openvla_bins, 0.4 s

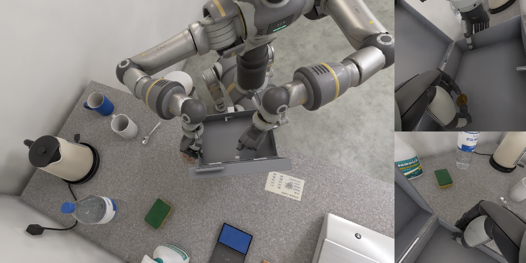R 6 82 832, 56 56 62, -83 31 47, 0, tips 13 33 104, 18 44 106, 4 46 106, -10 46 102, -24 43 91. L 166 35 806, 17 29 94, 66 -74 11, 11, tips 14 -22 91, 15 -54 93, 5 -38 54, -8 -34 49, -18 -35 44. Camera 1861, -16 -34 -93

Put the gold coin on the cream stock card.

125 129 129 129 128 131 0 128 128 128 128 128 128 128 128 128 128 128 128 128 128 128 141 118 92 130 123 131 0 128 128 128 128 128 128 128 128 128 127 127 127 128 128 128
